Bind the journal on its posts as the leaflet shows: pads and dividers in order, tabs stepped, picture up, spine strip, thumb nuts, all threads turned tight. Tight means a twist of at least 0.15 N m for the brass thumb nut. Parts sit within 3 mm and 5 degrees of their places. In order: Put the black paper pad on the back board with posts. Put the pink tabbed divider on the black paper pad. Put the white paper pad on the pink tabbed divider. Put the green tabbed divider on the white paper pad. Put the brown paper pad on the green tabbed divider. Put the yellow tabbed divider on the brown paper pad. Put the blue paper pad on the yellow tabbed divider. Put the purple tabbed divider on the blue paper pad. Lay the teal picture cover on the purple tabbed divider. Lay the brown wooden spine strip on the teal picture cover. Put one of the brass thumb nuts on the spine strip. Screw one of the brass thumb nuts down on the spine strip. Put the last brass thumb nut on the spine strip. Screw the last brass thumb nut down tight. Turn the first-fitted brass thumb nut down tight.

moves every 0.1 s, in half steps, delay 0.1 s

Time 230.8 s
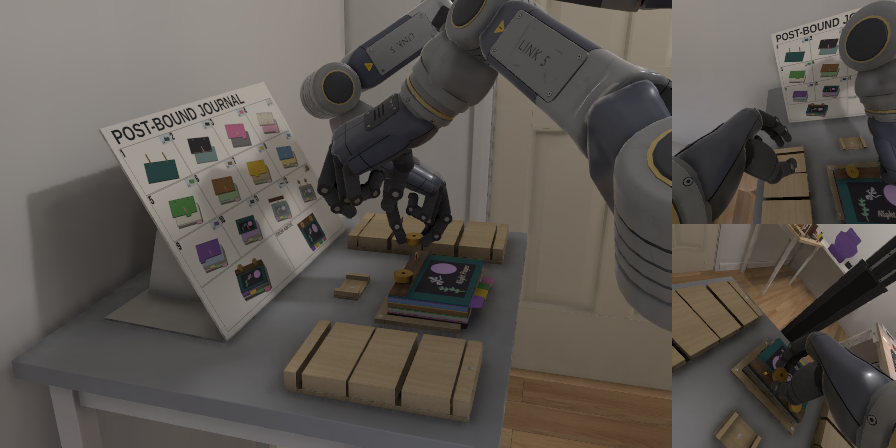C520 R526583463500600500600500498018t516529625i523562625m506561626r490543556l478542551e554495495 L507556419502594534600499498026t515474624i524433625m506432625r490460566l479461559e547529326

R513508506500494500500
hold
R503500501
hold
hold
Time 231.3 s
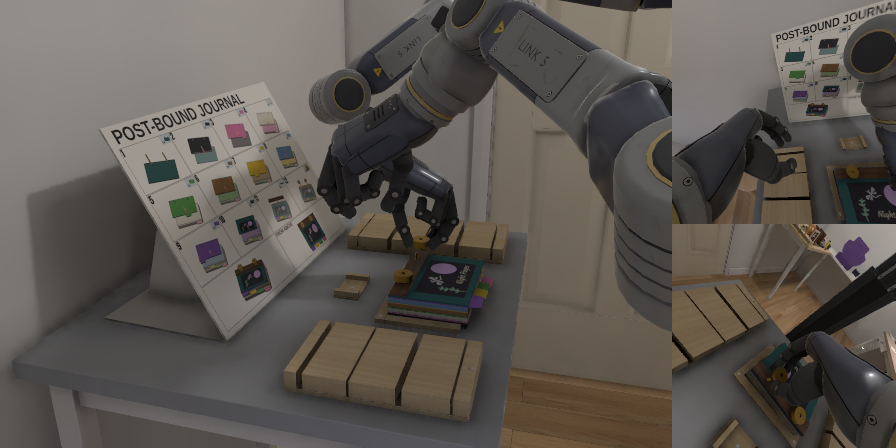C520 R528585464500600500600500503018t516529625i523562625m506561626r490543556l478542551e554495496 L507556419502594534600499498026t515474624i524433625m506432625r490460566l479461559e547529326

hold
R497502505
R494506508
R496506508
R501506504t500515495
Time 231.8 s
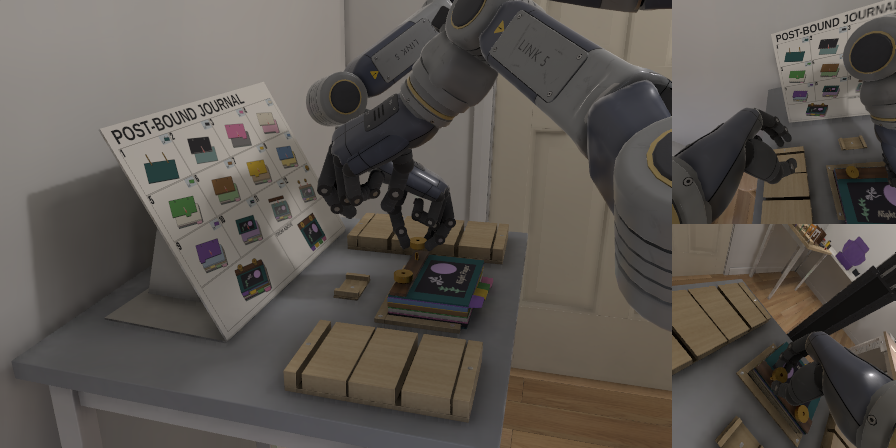C520 R527586465500600500600500503018t516529625i523562625m506561626r490543556l478542551e554496496 L507556419502594534600499498026t515474624i524433625m506432625r490460566l479461559e547529326

R503506501
R503504501
R503504501
R503504501
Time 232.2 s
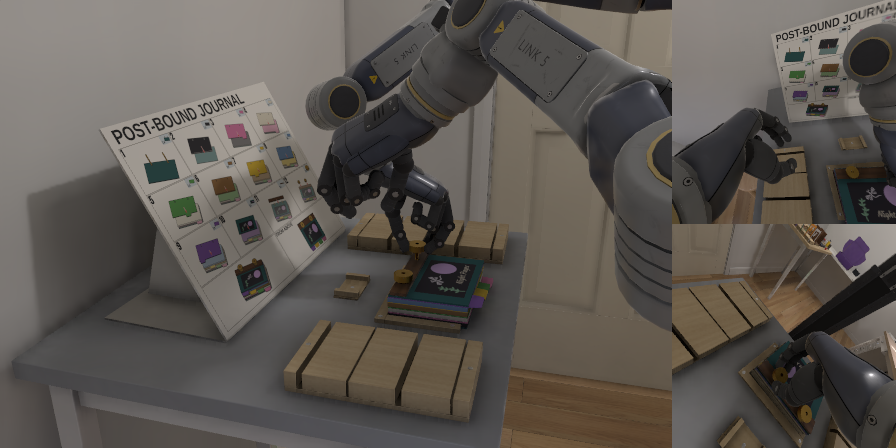C520 R527587465500600500600500503018t515529624i523562625m506562626r490543556l478542551e554497496 L507556419502594534600499498026t515474624i524433625m506432625r490460566l479461559e547529326

R503504501
R503504501
R503506501
R503506501
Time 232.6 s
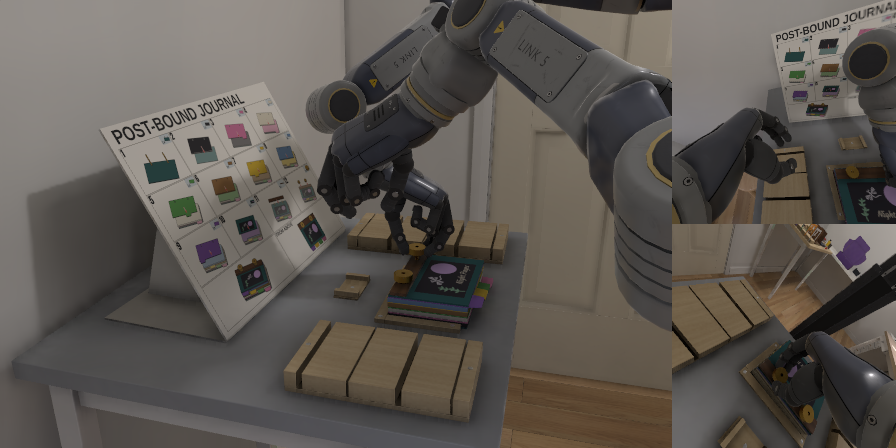C520 R527588465500600500600500503018t515529624i523562625m506562626r490543556l478542551e554498496 L507556419502594534600499498026t515474624i524433625m506432625r490460566l479461559e547529326

hold
hold
hold
R502498499501548502500
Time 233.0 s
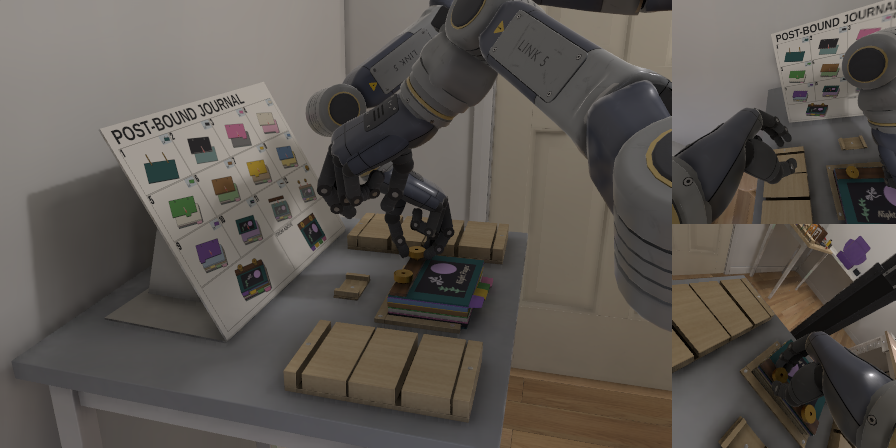C520 R527589466500600500600500503018t515529624i523562625m506562626r490543556l478542551e554499495 L507556419502594534600499498026t515474624i524433625m506432625r490460566l479461559e547529326

R502498499501596502500
R503498501498612501500
R503498501498614501500
R503498501500614500500
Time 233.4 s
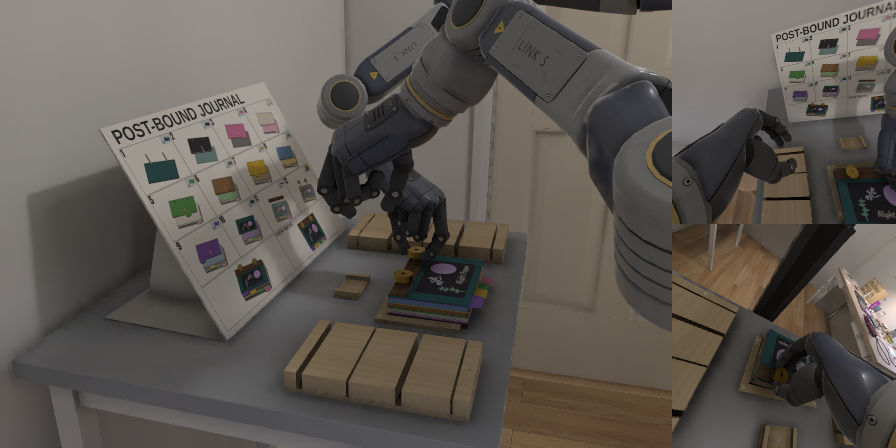C520 R527589465500600500579500439018t514529624i523562625m506562626r490543556l478542551e558499508 L507556419502594534600499498026t515474624i524433625m506432625r490460566l479461559e547529326

R501498502500614500500
R501498502499614503500t503515497m499490496
R503498501499614503500
R503498503501614502500
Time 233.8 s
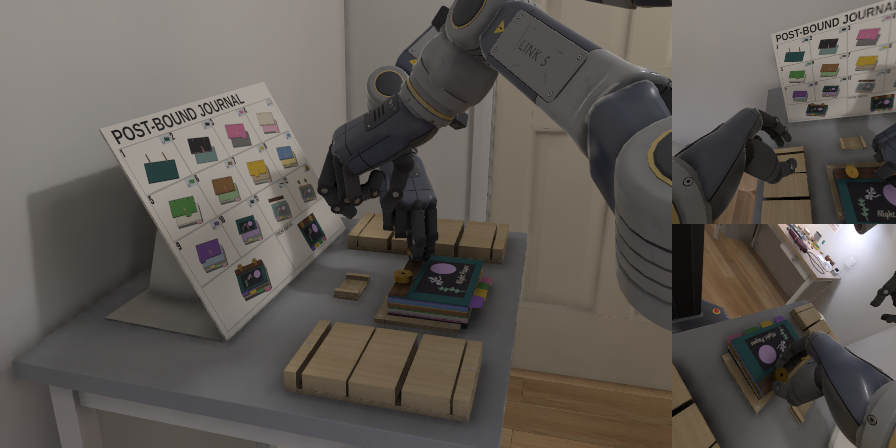C520 R526589465500600500504500400018t514529624i523562625m506562626r490543556l478542551e570494526 L507556419502594534600499498026t515474624i524433625m506432625r490460566l479461559e547529326

R503498503501610502500
R503498501501588502500
R503500501500564500500
R503498501501554502500
